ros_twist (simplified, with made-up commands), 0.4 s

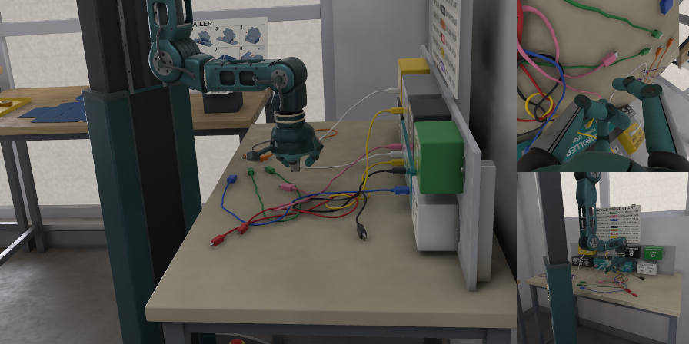R 251 157 75, -40 50 -77, -49 59 64, 37, tips 0 29 107, 22 13 152, -22 13 152. Base. Camera 1245 -815 554, -72 62 -33, 67 74 -7

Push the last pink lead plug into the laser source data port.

twist: {linear: {x: -0.069, y: 0.032, z: 0.011}, angular: {x: 0.00, y: 0.00, z: 1.08}}
gripper: {position: 0.037}
thumb: {thumb_x: 0.000, thumb_y: 0.000, thumb_z: 0.000}
index: {index_x: 0.000, index_y: 0.000, index_z: 0.000}
middle: {middle_x: 0.000, middle_y: 0.000, middle_z: 0.000}
cmd_vel: {linear: {x: 0.000, y: 0.000}, angular: {z: 0.000}}
